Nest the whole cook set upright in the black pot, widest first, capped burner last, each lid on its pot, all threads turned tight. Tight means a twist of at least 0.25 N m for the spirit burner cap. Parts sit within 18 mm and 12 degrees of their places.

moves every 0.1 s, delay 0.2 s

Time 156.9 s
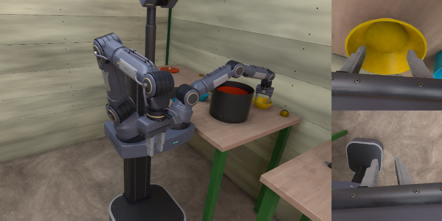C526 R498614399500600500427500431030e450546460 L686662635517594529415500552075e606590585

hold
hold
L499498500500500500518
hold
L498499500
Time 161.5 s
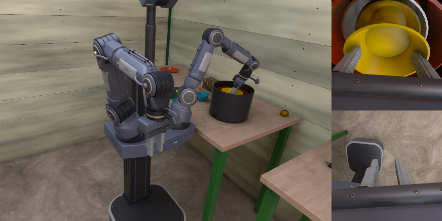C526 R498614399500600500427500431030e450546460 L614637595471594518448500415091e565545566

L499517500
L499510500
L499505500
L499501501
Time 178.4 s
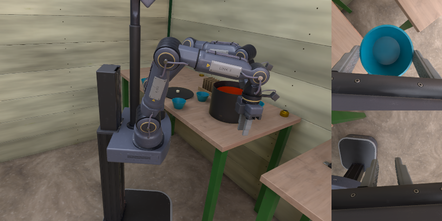C526 R584614443500600500520500402030e504545450 L608605495534594494484500401095e536558554

B500501566
B500501557
B500501550
B500501541
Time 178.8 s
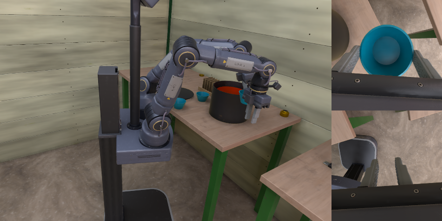C526 R599614468500600500539500408030e519545459 L612605523534594501504500400095e529558567

B500500532
B500500522
B500500512
B502500508
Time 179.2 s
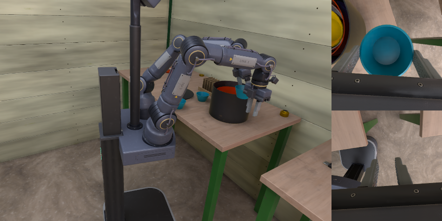C526 R604614483500600500549500413030e528545466 L611605539534594505515500401095e524558574

B507501517
B513502533
B519503550
B523503561
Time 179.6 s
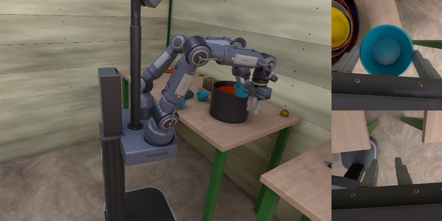C526 R608614489500600500553500415030e531545468 L612604545534594507520500402095e523558576

B525503567
B525503567
B523503561
B519503550
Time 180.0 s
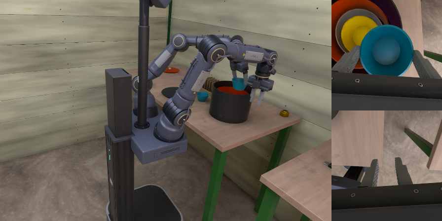C526 R621614519500600500567500426030e548545484 L616605576532594512537500407095e522558589

B512502534
hold
hold
hold
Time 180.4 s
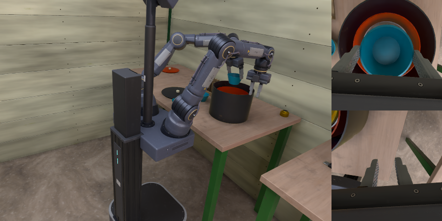C526 R627614542500600500576500435030e561545499 L614605597530594516548500412095e519558599

hold
hold
hold
hold
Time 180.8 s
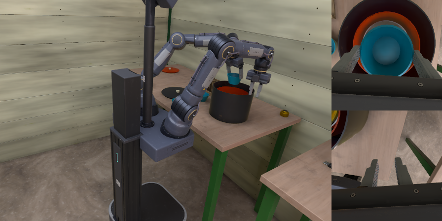C526 R627614540500600500576500435030e561545499 L614605596530594516548500412095e519558599

hold
L499504499
L500510499
L500521499
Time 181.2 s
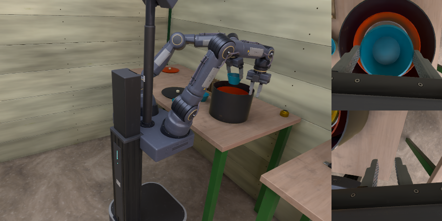C526 R627614541500600500576500435030e561545499 L614605596530594516548500412095e519558599

L499531499
L499541499
L499545500
L498545500
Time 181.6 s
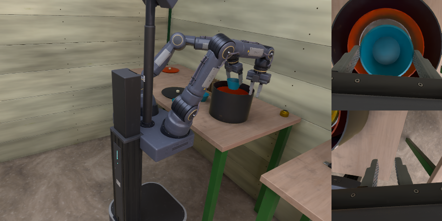C526 R627614541500600500576500435030e561545499 L615615595530594516548500412095e520558600

L498543500
L498536500
L498531500
L498524500
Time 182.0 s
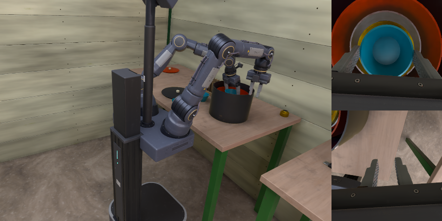C526 R627614541500600500576500435030e561545499 L615634595530594516548500412095e522560601

L498518500
L499511500
L499505500
L498502501
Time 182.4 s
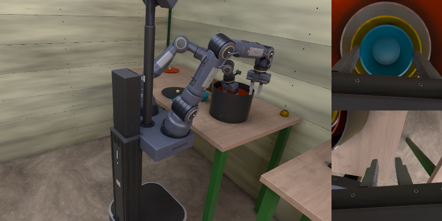C526 R627614541500600500576500435030e561545499 L615644595530594516548500412095e524562601

hold
hold
hold
R499499500500500500540 L499499500500500500510
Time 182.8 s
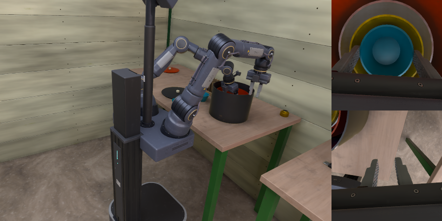C526 R627614541500600500576500435030e561545499 L615645595530594516548500412095e525563601

R499499500500500500540
R498499500500500500540
R498499500500500500540
R498499501500500500540
R498499501500500500540
R498499500500500500540
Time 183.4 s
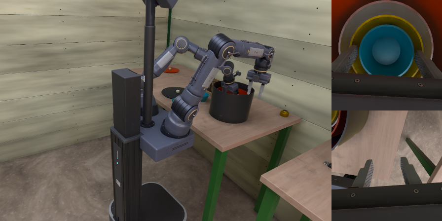C526 R627614541500600500576500435057e561545499 L615645595530594516548500412105e525563601

hold
hold
hold
hold
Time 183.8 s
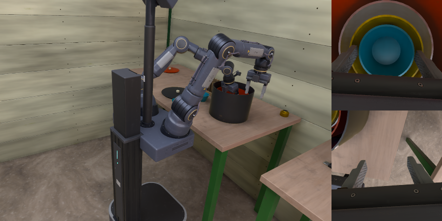C526 R627614541499600500576501435081e561545499 L615645595530594516548500412105e525563601

hold
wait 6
L498498500
L498495500
L498489500
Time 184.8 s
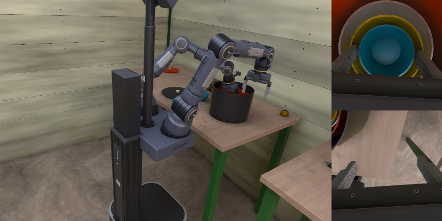C526 R627614541499600500576501435110e561545499 L615645595530594516548500412105e525563601

L499477500
R498499502 L499465500
R493498507 L499456500
R487497515500499499500 L498450501
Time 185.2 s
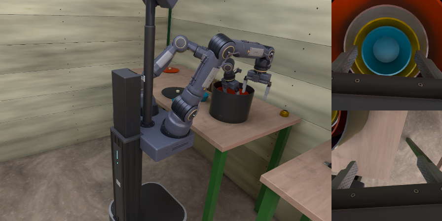C526 R627614541499600500576501435110e561545499 L615638595530594516548500412105e524562601

R476496528 L492450506500500501500
R467495540500498500500 L485453514499500502500
R460495545500497500500 L474465527498500503500
R456495547500497500500 L465476539497500505500
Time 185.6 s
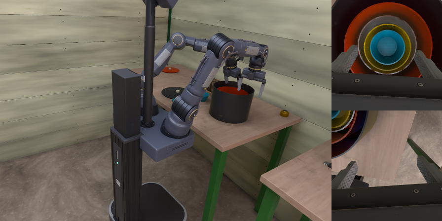C526 R620613549500600500577500436110e560544499 L613618597529594516548500412105e519558601

R454496546500498500500 L457487546497500506500e470489529
R452498545500498500500 L454493549497500506500
R451501542500498500500 L453499549496500507500
R448502541500497500500 L452501550496500507500
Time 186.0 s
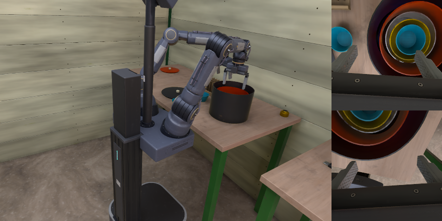C526 R603612568500600500579500438110e559544504 L599610613523597512548500412105e509553609

R448504539500497500500 L453502550496500507500
R447505538501497500500 L453503550497500507500
R446508534501498501500 L454504548497500507500
R445511532501498501500 L454505549497499507500
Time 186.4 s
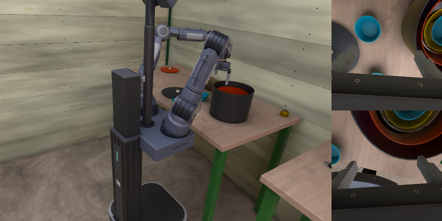C526 R582613586501600499581499442110e558543511 L580610634513599507548500412105e495550619

R445515529500497500500 L456506547496499506500
R446519527500497500500 L459506543497500506500
R447524524 L469504532498500505500
R448529522501498500500 L479502521499500504500
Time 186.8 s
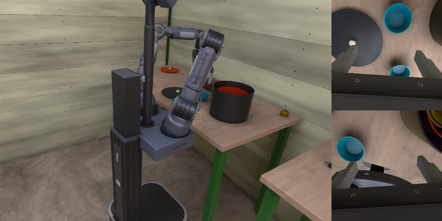C526 R559618600500600499583499445110e555543522 L561613655504600502548499412105e486550625

R452537518 L490500509
R458543514501498501500
R468549509500498501500
R478549506
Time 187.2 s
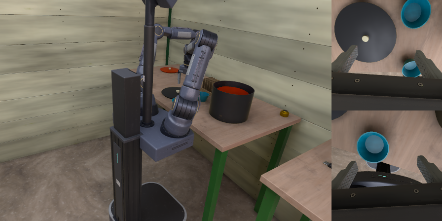C526 R539632609501600500585499447110e550545534 L554614663500600500548500412105e484551628

R488538503
R494524501
R498512499 L500499498
hold
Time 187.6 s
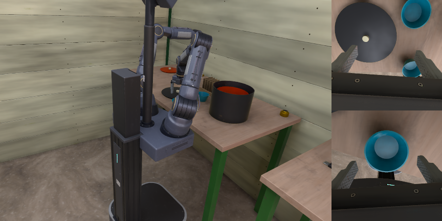C526 R530650612500600499585500448110e547549547 L554614663500600500548500412105e484551628

hold
R500499499
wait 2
L500499498
R499499499 L501499497
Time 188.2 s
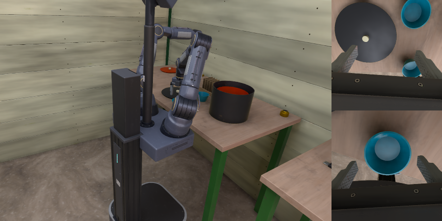C526 R530652612500600500585500448110e547550548 L554614663500600500548500412105e484551628

hold
hold
hold
R500504498
R501510498
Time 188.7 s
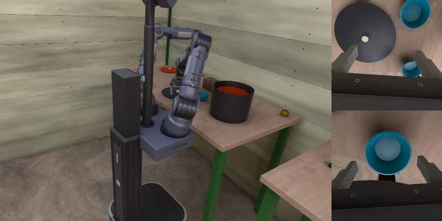C526 R530652612500600500585500448110e547550548 L554614663500600500548500412105e484551628

R501517498
R501519498
R500516498
R500510498
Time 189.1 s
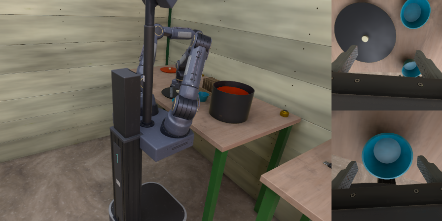C526 R530657612500600500585500448110e547551550 L554614663500600500548500412105e484551628

hold
hold
R500499499
hold
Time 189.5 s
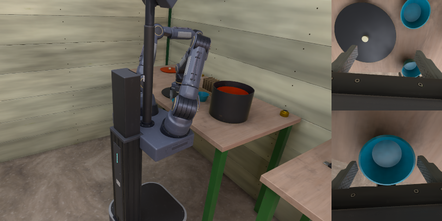C526 R530661611500600500585500448110e546553553 L554614663500600500548500412105e484551628

R500499499500500500483
hold
hold
hold
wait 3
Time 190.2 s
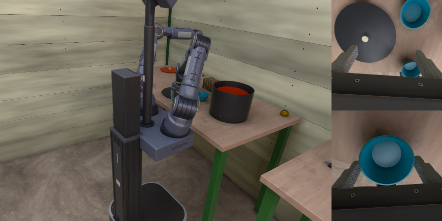C526 R530661612500600499585500448097e547553553 L554614663500600500548500412105e484551628

R500496499
R500490499
R500478499
R500466498501500500497
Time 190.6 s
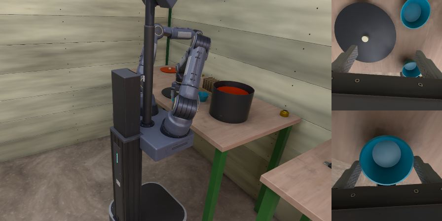C526 R531660612500600499585500448095e547553553 L554614663500600500548500412105e484551628

R503454497
R509446497
R519444495
R529445493
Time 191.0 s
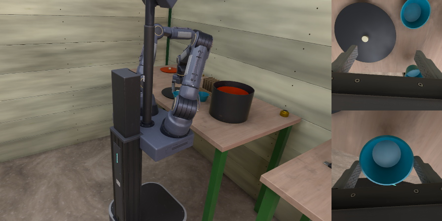C526 R531644611500600501585500448095e547549545 L554614663500600500548500412105e484551628

R538450491
R545455490
R550462489
R554466489
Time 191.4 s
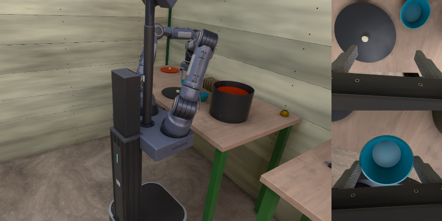C526 R545622609500600501585501448095e551545533 L554614663500600500548500412105e484551628

R558470488
R558474488
R559478488
R560482488
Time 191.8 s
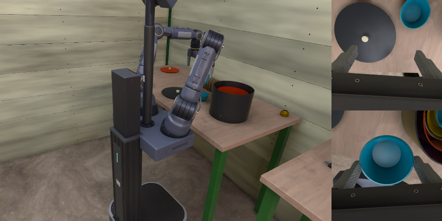C526 R568609604499600500585501448095e556544527 L554614663500600500548500412105e484551628

R563486487
R563491487
R560499487
R552506489
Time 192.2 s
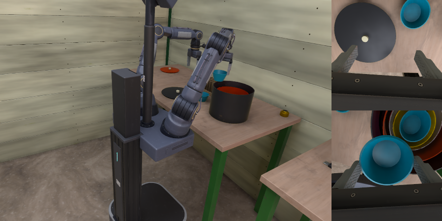C526 R593602599500600500585501448095e562547526 L554614663500600500548500412105e484551628

R536510492
R521510495
R509506497
hold
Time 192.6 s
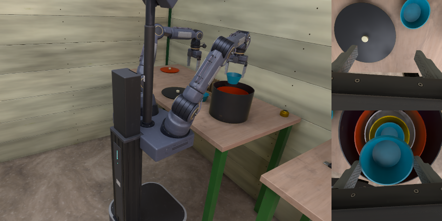C526 R613604595499600500585501448095e570551529 L554614663500600500548500412105e484551628

hold
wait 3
R498500500
hold
hold
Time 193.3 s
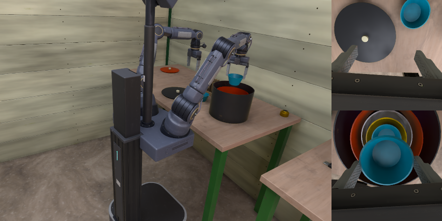C526 R614606595500600500585500448095e571552529 L554614663500600500548500412105e484551628

hold
R499506499
R499515499
R500529498
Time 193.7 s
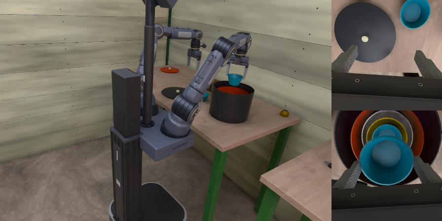C526 R614606595500600500585500448095e571552529 L554614663500600500548500412105e484551628

R500540498
R500546498
R499546499
R499543499
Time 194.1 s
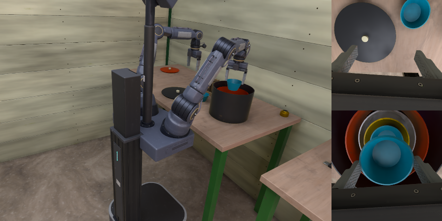C526 R614617595500600500585500448095e572552529 L554614663500600500548500412105e484551628

R500537499
R500528499
R499522499
R499513499
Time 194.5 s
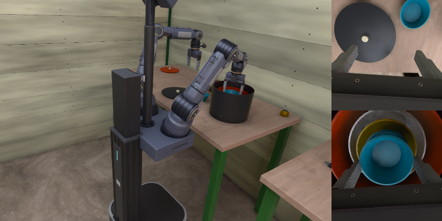C526 R614635595500600500585500448095e575554530 L554614663500600500548500412105e484551628

R499506499
R499502499
hold
hold
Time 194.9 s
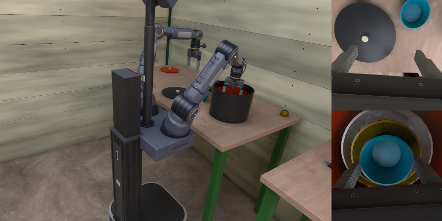C526 R614642595500600500585500448095e576556532 L554614663500600500548500412105e484551628

R500499499500500500510 L494501505500500499505
L487504513501500498500
L475508525502500497500
L465511534502500496500
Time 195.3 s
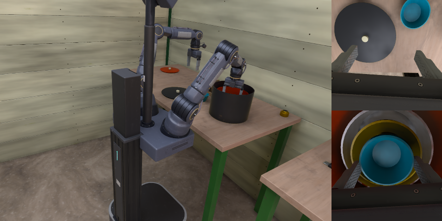C526 R614642595500600500585500448095e576556532 L554614663500600500548500412105e483551628

L457513540502500495500
L455514540503500495500
L453516539503500495500
R499499499 L450516537503500495500
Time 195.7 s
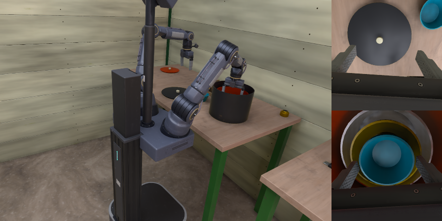C526 R614642595500600500585500448105e576556532 L541618677506600503548500412110e475550629

R499497499 L448517534503500495500
R499493499 L448517531504500495500
R500482499 L446518528504500495500
R500471499 L446518525503500494500
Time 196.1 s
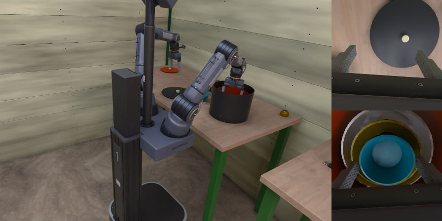C526 R614642595500600500585500448105e576556532 L521625693513599507548500412110e465550629

R500460499 L444519523503499494500
R500455498 L445520519503500495500
R506453493 L445522516503500496500
R513455485 L444525514503500496500
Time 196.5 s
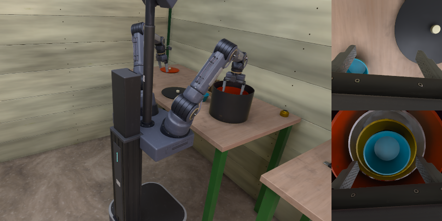C526 R614631595500600500585500448105e574554530 L498634704521597511548499412110e458550629

R524466474 L450527511503500496500
R535477464 L456528508502500496500
R542489457 L469523504502500497500
R545496453 L481517501
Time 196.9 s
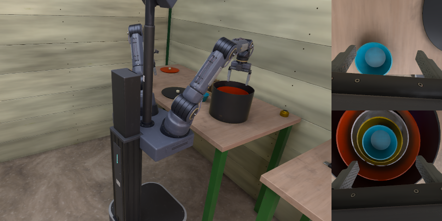C526 R620613590500600500585500448105e573552526 L476644711527595515548500412110e453553632

R545502452 L492508499
R545505453
R542507456 L500499499
R540507459
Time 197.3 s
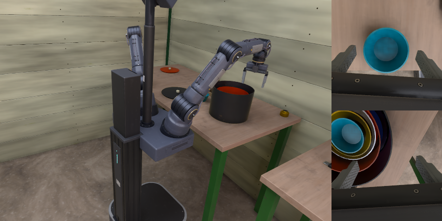C526 R638610571500600500585500448105e578554520 L467652713530594516548500412110e450556636

R531506468
R519504479
R508501490
R502500496
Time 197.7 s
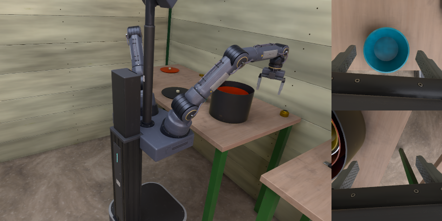C526 R654613555500600500585500448105e585559517 L467652713530594516548500412110e450556636

hold
hold
L500504499
L500510499
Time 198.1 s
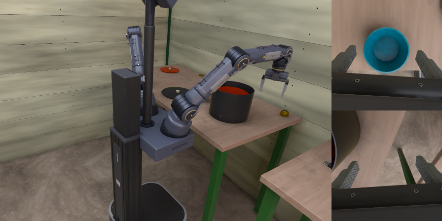C526 R656614552500600500585500448105e586560517 L467652713530594516548500412110e450556636

L500516499
L500519499
L499515500
L499509499
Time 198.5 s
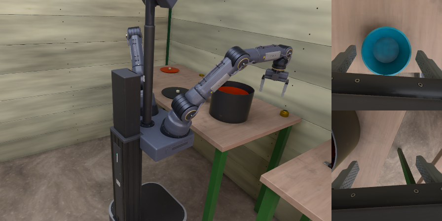C526 R656614552500600500585500448105e586560517 L467657713530594516548500412110e450557638

L499503499
hold
hold
L500499499500500500483
